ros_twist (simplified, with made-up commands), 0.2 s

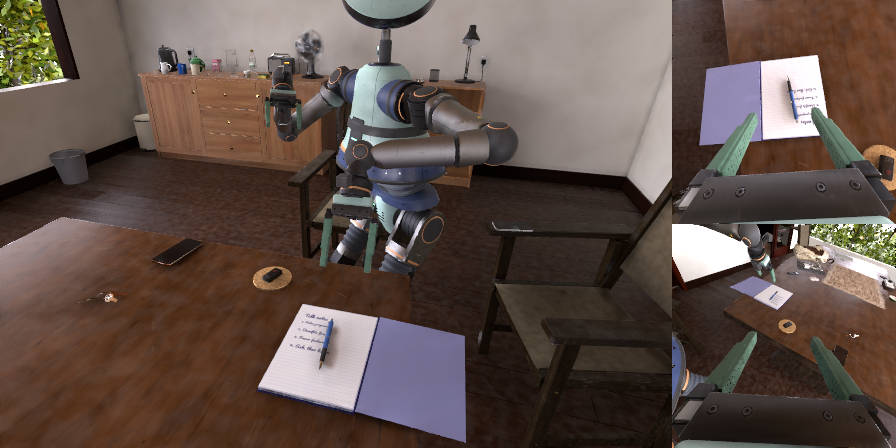R 365 -38 313, 33 83 -45, 94 -32 11, 80. L 455 499 158, 40 45 -80, 72 -69 -2, 80. Camera 789 1082 608, -42 -78 -47, -88 47 0

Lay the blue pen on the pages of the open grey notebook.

finished: true
